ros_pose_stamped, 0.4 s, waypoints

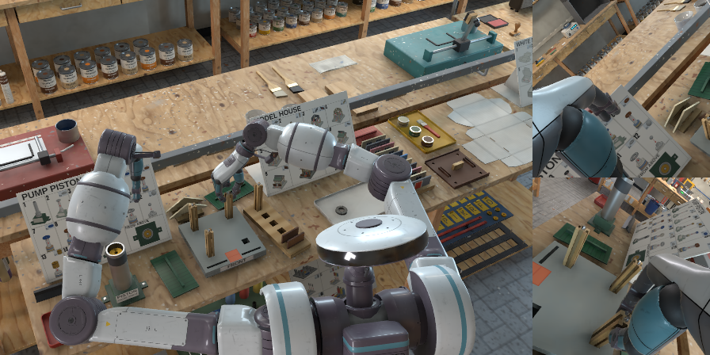R 745 258 127, 1 -1 -100, -27 96 -1, 6, tips 22 39 153, 24 75 155, 9 56 79. L 661 541 304, 0 0 -100, -100 0 0, 119, tips 22 14 152, 30 -130 154, 6 -130 154. Camera -663 388 1449, 74 -14 -66, -16 -99 3
right_pose: {position: {x: 0.7445, y: 0.2575, z: 0.1270}, orientation: {x: -0.135, y: 0.991, z: -0.004, w: 0.006}}
right_gripper: {position: 0.0059}
right_thumb: {thumb_x: 0.0221, thumb_y: 0.0392, thumb_z: 0.1530}
right_index: {index_x: 0.0239, index_y: 0.0750, index_z: 0.1548}
right_middle: {middle_x: 0.0091, middle_y: 0.0561, middle_z: 0.0785}
left_pose: {position: {x: 0.6609, y: 0.5406, z: 0.3039}, orientation: {x: 0.707, y: -0.707, z: 0.000, w: 0.000}}
left_gripper: {position: 0.1190}
left_thumb: {thumb_x: 0.0215, thumb_y: 0.0137, thumb_z: 0.1519}
left_index: {index_x: 0.0299, index_y: -0.1297, index_z: 0.1536}
left_middle: {middle_x: 0.0058, middle_y: -0.1302, middle_z: 0.1545}

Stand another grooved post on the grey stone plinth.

right_pose: {position: {x: 0.7445, y: 0.2576, z: 0.1249}, orientation: {x: -0.135, y: 0.991, z: -0.004, w: 0.006}}
right_gripper: {position: 0.0092}
right_thumb: {thumb_x: 0.0219, thumb_y: 0.0364, thumb_z: 0.1533}
right_index: {index_x: 0.0237, index_y: 0.0770, index_z: 0.1551}
right_middle: {middle_x: 0.0091, middle_y: 0.0563, middle_z: 0.0786}
left_pose: {position: {x: 0.6611, y: 0.5406, z: 0.3037}, orientation: {x: 0.707, y: -0.707, z: 0.000, w: 0.000}}
